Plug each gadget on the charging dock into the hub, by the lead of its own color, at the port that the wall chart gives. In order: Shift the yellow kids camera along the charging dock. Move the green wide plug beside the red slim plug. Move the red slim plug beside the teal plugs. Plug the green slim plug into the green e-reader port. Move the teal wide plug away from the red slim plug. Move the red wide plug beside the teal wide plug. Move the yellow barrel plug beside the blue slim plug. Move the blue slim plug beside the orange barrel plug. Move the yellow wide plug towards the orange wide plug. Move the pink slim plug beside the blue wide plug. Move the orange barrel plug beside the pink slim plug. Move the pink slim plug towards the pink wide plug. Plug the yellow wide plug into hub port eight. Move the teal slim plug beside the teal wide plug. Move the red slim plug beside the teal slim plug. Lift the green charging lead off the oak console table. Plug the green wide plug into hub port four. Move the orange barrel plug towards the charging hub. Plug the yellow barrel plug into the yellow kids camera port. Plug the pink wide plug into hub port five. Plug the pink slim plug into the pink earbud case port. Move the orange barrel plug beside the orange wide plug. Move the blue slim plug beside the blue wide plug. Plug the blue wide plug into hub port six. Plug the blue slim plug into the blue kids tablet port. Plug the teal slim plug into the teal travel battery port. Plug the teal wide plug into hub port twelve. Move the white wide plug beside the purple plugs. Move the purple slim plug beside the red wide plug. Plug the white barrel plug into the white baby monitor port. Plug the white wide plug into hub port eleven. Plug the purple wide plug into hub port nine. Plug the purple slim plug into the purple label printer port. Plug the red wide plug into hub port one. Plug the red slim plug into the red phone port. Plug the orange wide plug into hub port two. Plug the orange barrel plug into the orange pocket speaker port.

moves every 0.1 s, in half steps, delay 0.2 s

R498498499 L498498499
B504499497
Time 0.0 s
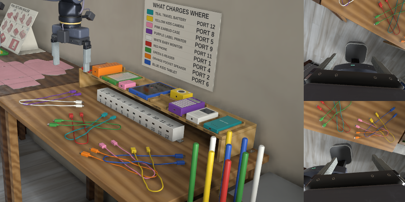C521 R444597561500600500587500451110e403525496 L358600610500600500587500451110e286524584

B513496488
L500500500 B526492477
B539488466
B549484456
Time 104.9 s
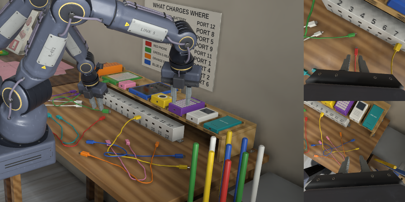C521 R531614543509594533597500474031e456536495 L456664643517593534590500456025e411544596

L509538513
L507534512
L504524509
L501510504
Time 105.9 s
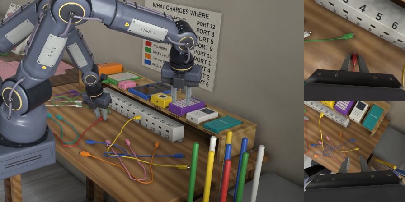C521 R531614543509594533597500474031e456536495 L459676647517593533589500455025e420554600

hold
hold
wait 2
L485480500500496500500
L474462497500488500500
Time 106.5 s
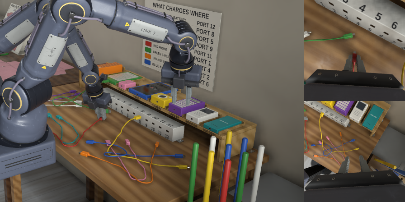C521 R531614543509594533597500474031e456536495 L459676647517593533589500455013e420554600

L460458495501470498500
L448468492500450500500
L442482492500436500500
L440494492500432500500
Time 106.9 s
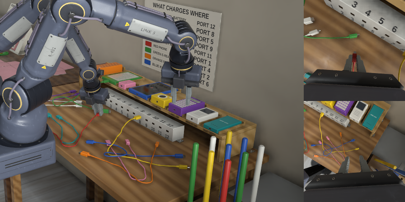C521 R531614543509594533597500474031e456536495 L455670647514593535593500464013e416550597

L439500494500430500500
L439500494500430500500
L442500492499432502500
L442502492500434500500
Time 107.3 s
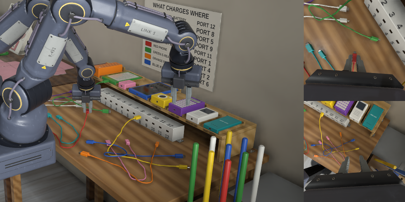C521 R531614543509594533597500474031e456536495 L443668645496593537599499512013e416551586

L446514494500448500500
L452526495500464500500
L464532496499480502500
L482530497500492500500
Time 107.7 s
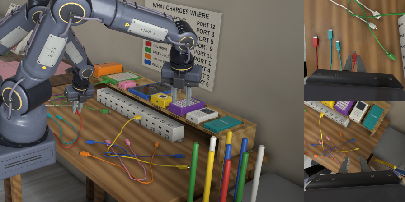C521 R531614543509594533597500474031e456536495 L431669644480593532584499554013e417555582

L494520498
hold
hold
hold
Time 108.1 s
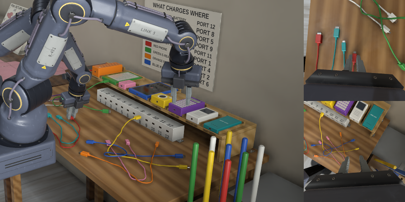C521 R531614543509594533597500474031e456536495 L427675643477593530578500562013e420559582

L498498501500500500512
hold
hold
hold
hold
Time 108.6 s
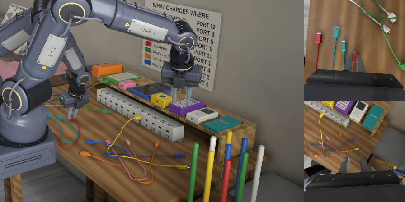C521 R531614543509594533597500474031e456536495 L427675643477593530579500562019e421559583

hold
L496486499500500500496
L496464499
L498438499
L498414499
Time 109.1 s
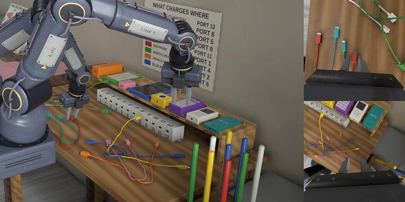C521 R531614543509594533597500474031e456536495 L427674643477593530579500562025e420558582

L498402501500502500500
L498400501500504500500
L504410509498520499500
L509432519498544499500
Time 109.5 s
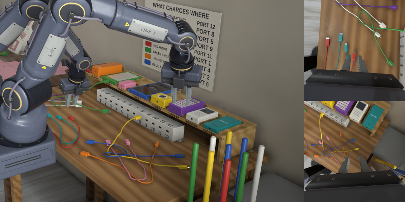C521 R531614543509594533597500474031e456536495 L427658643477593530579500561021e411548579

L514458526498562499500
L519480530498574499500
L520494532496578499500
L520498532496580499500
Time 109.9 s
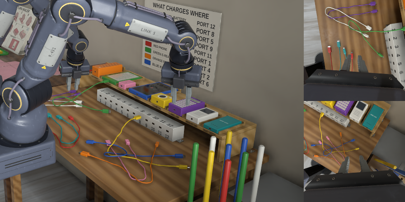C521 R531614543509594533597500474031e456536495 L429644646486593533593500538021e399537582

L519500530496578499500
L519498530496580501500
L519498530496578501500
L518498532498578501500
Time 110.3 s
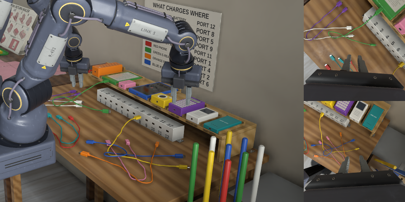C521 R531614543509594533597500474031e456536495 L434643653506594533598500482021e391530597

L518498532498580501500
L519498530498578501500
L519498530498578501500
L520498532497580503500
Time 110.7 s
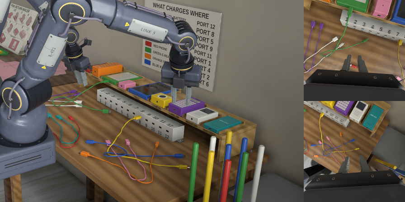C521 R531614543509594533597500474031e456536495 L438643659521595522573500431021e383527619

L517506529499576504500
L514522526499572502500
L510544517499562502500
L506570510499546502500
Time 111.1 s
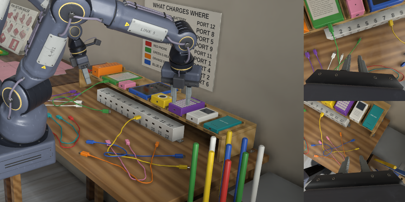C521 R531614543509594533597500474031e456536495 L443643666527596507524500403021e376532639

L501578504499532502500
L498572501500522500500
L498548499500514500500
hold
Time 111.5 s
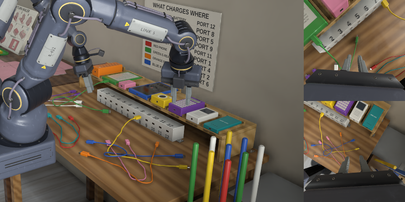C521 R531614543509594533597500474031e456536495 L444656668526597497489500401021e380541651

L498502499
hold
L498500499
L507512498501498498500
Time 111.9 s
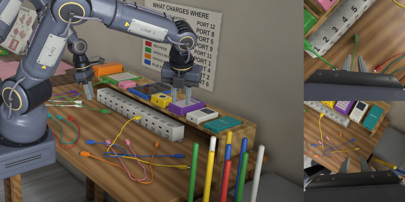C521 R531614543509594533597500474031e456536495 L444662668525597495482500402021e382545655

L521530493
L528544489500496500500
L525544490
L518540495
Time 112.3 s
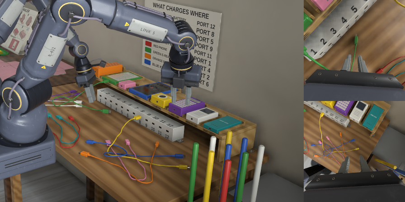C521 R531614543509594533597500474031e456536495 L447667667526596495483500401021e385547655

L511538497
L507528498
L502512499
hold
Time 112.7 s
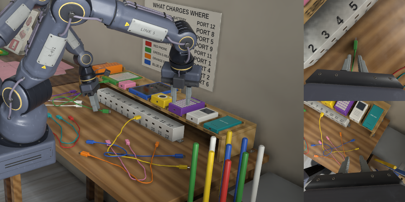C521 R531614543509594533597500474031e456536495 L451675666526597496485500401021e393554657

hold
L498498499500500500479
hold
hold
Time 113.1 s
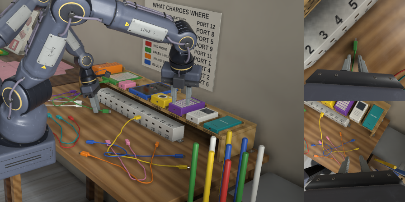C521 R531614543509594533597500474031e456536495 L452676666526597496485500401021e394555657

L498500501
hold
hold
L498498499
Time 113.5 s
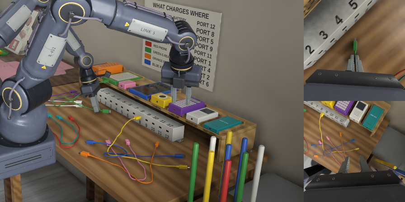C521 R531614543509594533597500474031e456536495 L452676666525597496485500401003e394555657

hold
hold
L489474493500498500500
R495498503 L481448487500496500500
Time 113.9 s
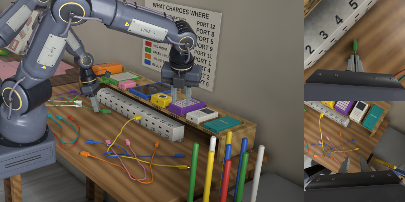C521 R531614543509594533597500474031e456536495 L452676666525597496485500401003e394555657

R479498515500506500500 L476424481500494500500
R459496535499512502500 L475414479500492500500
R437496557499518502500 L473406476500492500500
R420496574499522504500 L471408476498492501500
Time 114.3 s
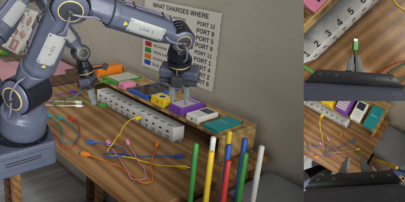C521 R529614545509594533596500472031e455535496 L448665663526597497488500401003e389547653

R408494587499526504500 L467410470491488504500
R405494588499526504500 L460418464486482506500
R403496590501528504500 L452424454477476508500
R404496588501528504500 L448432448470472511500
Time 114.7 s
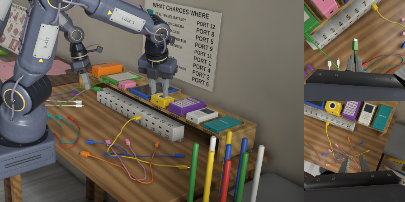C521 R512614561512594530590502456031e446529501 L442646657524597495496496400003e376535644

R403496592501528504500 L442438445462470510500
R405496590503528505500 L442442445459470507500
R403496590502528507500 L451450451452472501500
R403496590502528507500e562516525 L461460462446478494500
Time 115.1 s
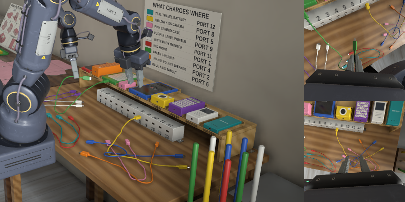C521 R493613580516595528579504439031e442527504 L431632647520596479517475405003e362529638

R403496592503530505500e573520545 L475476477440488486500
R405498588503530505500 L491490489439496479500
R405496590503528505500 L497496497438500475500
R405496590503528505500 L498498499441500474500
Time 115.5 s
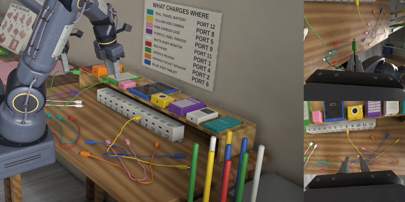C521 R473612599518595526565508425031e454530509 L424625640530579447526440424003e353528639

R404496588503528503500 L498500499443500474500
R401496589503530503500 L498500499445502475500
R403496590505530504500e497520626 L498500499452502477500
R405496588505528505500 L499498498464500482500
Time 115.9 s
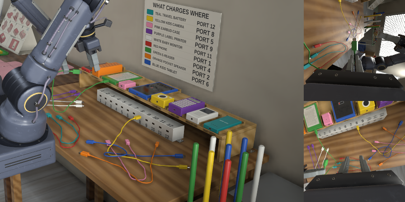C521 R453612618520595523548511413031e463533530 L424625640541544420512410457003e359538654

R409496583505530505500 L499498496480500490500
R420496572505534504500 L499498498492500498500
R449498542505536504500
R479498517505534504500
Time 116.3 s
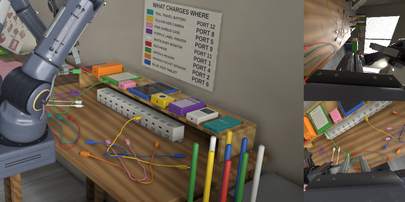C521 R434612637522595520528514405031e459537556 L424625640544520413502402478003e361548665

R498498501506520502500
hold
L501500498
hold
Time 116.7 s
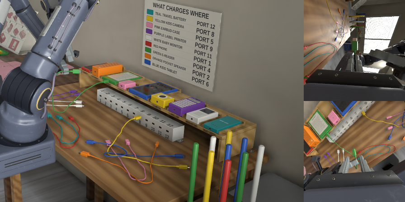C521 R429612641525595519508517402031e453537564 L424625640544520412502402479003e362549665

hold
hold
R502498494 L500498494
R502498492 L502498492
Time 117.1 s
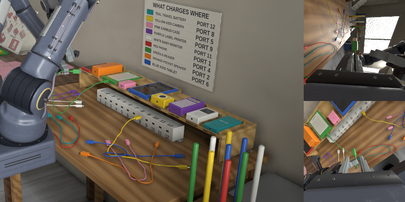C521 R429612641525595519509517402031e453537564 L424625641544520412502402478003e362549665

R502498494
hold
L499500498
hold
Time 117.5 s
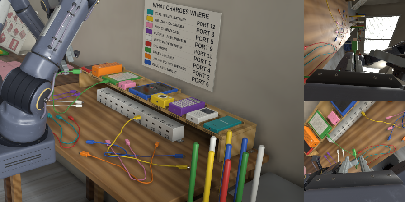C521 R430611641525595519509517402031e453537563 L424625640544520413502402478003e362549665

hold
R502496494510490503500 L507498498500488500500
R502494492521478506500e530492450 L513498497501474498500e487484486
R504490486532466511500 L520498495502460499500
R504488485539458515500 L524498496502452499500
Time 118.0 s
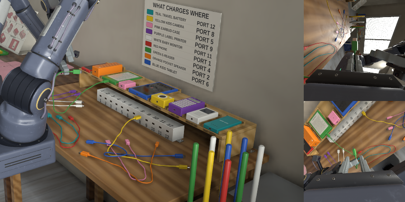C521 R430611641524595522511520403031e453537562 L425625640546520414503402479003e361548665

R504486485544454520500 L525496499501448498500
R504488486542454522500 L525498499501448496500
R507492489541456526500e568534417 L527498499502448499500
R512498493538456529500e596568435 L525498499502448499500
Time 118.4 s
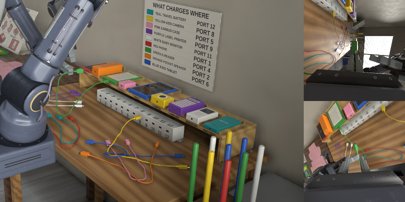C521 R430609639504586550533546418031e462534543 L429625640571520433508402479003e356544661

R525510499537456531500e631622453 L525498499502448499500
R540522507537458533500e644674467 L523500500502450499500
R549530511534462534500e630714477 L521500499500458500500
R550532514530464535500e595724486 L515500500500468500500
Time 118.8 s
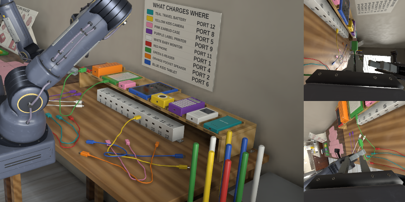C521 R433609637470567568544573447031e481548529 L435625640591520464514403482003e352541658

R548536513529462537500e559722497 L506498500500480500500
R548536513527462536500e526710518 Le501500496
R542534512524466533500e502680530
R531526508517474528500 L500498500501500498500
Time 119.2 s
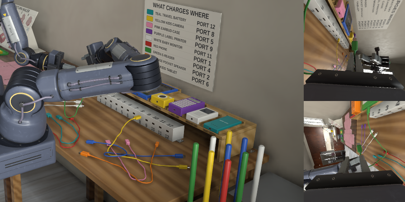C521 R444616640438540567533592476031e501592525 L438625640597520487518403486003e354541657

R517518505510484517500
hold
hold
hold
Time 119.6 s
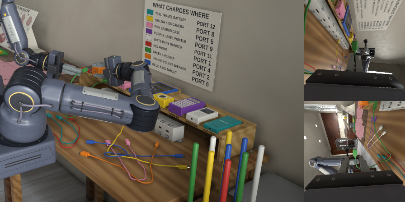C521 R452622642420516557516599494031e501620530 L439625640597520488518403486003e354541658

hold
hold
L498498499
R498498501 L498498501
hold
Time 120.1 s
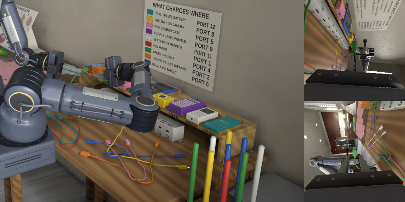C521 R451622642420517557516599494031e501620531 L439625640597519488518403486003e354541658

hold
hold
R480502511495500495500
R463506523492500490500
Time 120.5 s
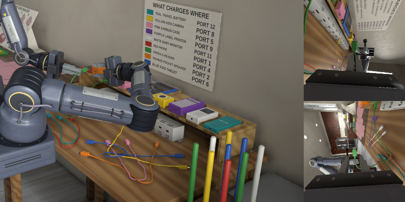C521 R451622642420517557516599494031e501620531 L438625640597519488518403486003e354541658

R455506527492500490500
R463506523496502493500
R468506520
R473508515
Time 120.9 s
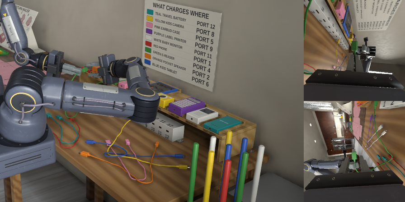C521 R445623647421524556522597490031e501615536 L438625640597519488518403486003e354541658

R483504510
hold
hold
R499498498498500499469
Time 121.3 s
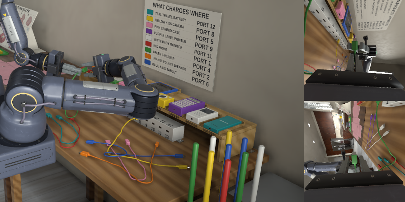C521 R440624650421525557523597489031e501614540 L438625640597519488518403486003e354541658

hold
hold
R499500498
hold
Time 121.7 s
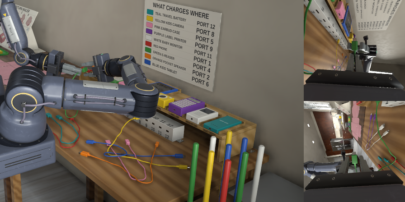C521 R440624650421525556523597488031e501613540 L438625640597519488518403486003e354541658

hold
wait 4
L499498498500500500517
hold
hold
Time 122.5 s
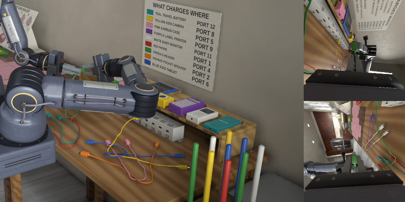C521 R440625650421525556523597488016e501613540 L438625640597519488518403486003e354541658

hold
hold
hold
L485496500
L464492503
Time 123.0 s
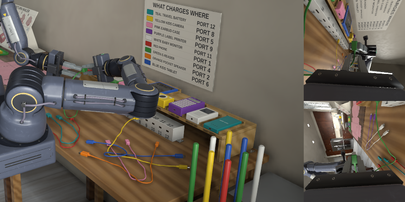C521 R440625650421525556523597488016e501613540 L438625640597519488518403486020e354541658

L437486512501502502500
L413482522504506507500
L413480538508518517500
L427484563514532533500
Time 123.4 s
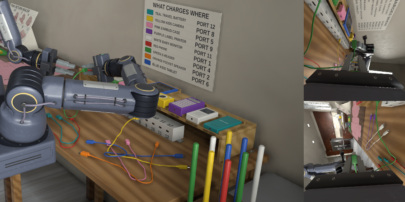C521 R440625650421525556523597488016e501613540 L429623642597521487519403485020e348538654

L441488586523540544500
L448490598531544548500
L450490600537544547500
L449490602540544544500
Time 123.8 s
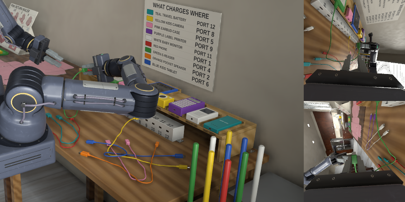C521 R440625650421525556523597488016e501613540 L415620656585544471535412467020e339529639

L453490597543542539500
L455490598547542533500
L455488598550540528500
L452488599552540522500
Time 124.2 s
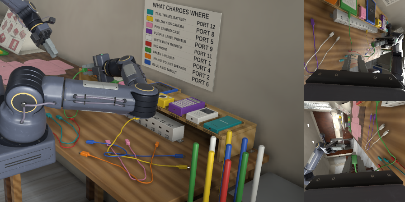C521 R440625650421525556523597488016e501613540 L405618677556576466542439433020e341529639

L453488597554540517500
L455488596555538511500
L460490585550532507500
L467490568541526503500
